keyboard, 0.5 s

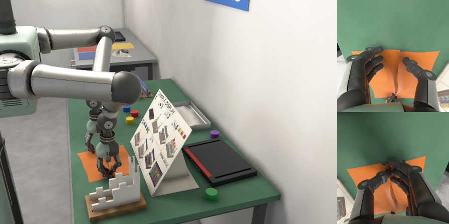R -242 779 1068, -6 100 -2, -96 -6 -28, 0, tips 0 -12 143, 23 0 146, 0 5 147, -23 0 145. L -314 774 1256, 0 100 -1, 96 0 29, 44, tips 0 32 145, 23 -30 147, 0 -30 147, -23 -30 147. Base. Camera 1617, 0 43 90, 100 -1 0

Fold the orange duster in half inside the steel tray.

L> d1 f7 x4 thumb 0 -2 0 index 0 3 0 middle 0 4 0 ring 0 3 0
